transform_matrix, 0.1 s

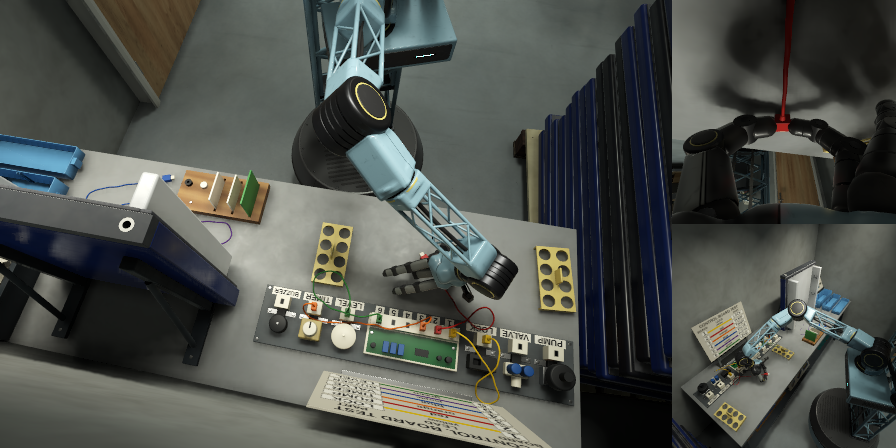R 707 63 19, -42 -29 -86, 37 -92 13, 13, tips 0 -21 157, 30 119 161, 0 15 159, -30 126 156. Base. Camera 993 -209 1140, -36 3 -93, 15 99 -3
matrix: 0.827 0.372 -0.421 0.707 0.268 -0.920 -0.288 0.063 -0.494 0.126 -0.860 0.019; gripper: 0.013; thumb: 0.000 -0.021 0.157; index: 0.030 0.119 0.161; middle: 0.000 0.015 0.159; ring: -0.030 0.126 0.156
base: 0.000 0.000 0.000

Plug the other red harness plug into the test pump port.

matrix: 0.880 0.348 -0.322 0.724 0.264 -0.924 -0.277 0.068 -0.394 0.159 -0.905 0.057; gripper: 0.000; thumb: 0.000 -0.003 0.147; middle: 0.000 -0.013 0.141
